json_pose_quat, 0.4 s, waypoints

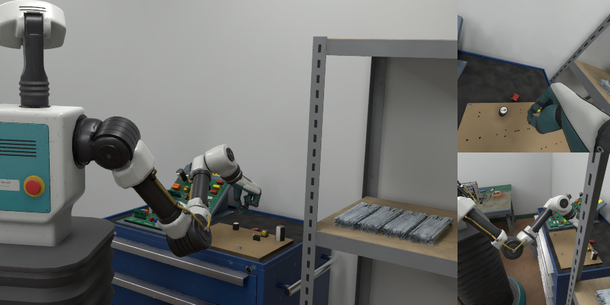R 515 -460 83, 17 5 -98, 51 -86 4, 0, tips 14 38 124, 18 49 125, 6 44 69, -10 41 61, -22 40 55. Base. Camera -1262 -569 590, 98 9 -18, 10 -99 3
{"arm": {"position": [0.515, -0.460, 0.083], "rotation": [0.004, -0.961, -0.263, -0.088], "gripper": 0.000, "thumb": [0.014, 0.038, 0.124], "index": [0.018, 0.049, 0.125], "middle": [0.006, 0.044, 0.069], "ring": [-0.010, 0.041, 0.061], "little": [-0.022, 0.040, 0.055]}, "base": [0.000, 0.000, 0.000]}

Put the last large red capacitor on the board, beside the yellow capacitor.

{"arm": {"position": [0.515, -0.459, 0.083], "thumb": [0.014, 0.041, 0.122], "index": [0.018, 0.051, 0.125], "little": [-0.021, 0.040, 0.055]}, "base": [-0.006, -0.015, 0.014]}
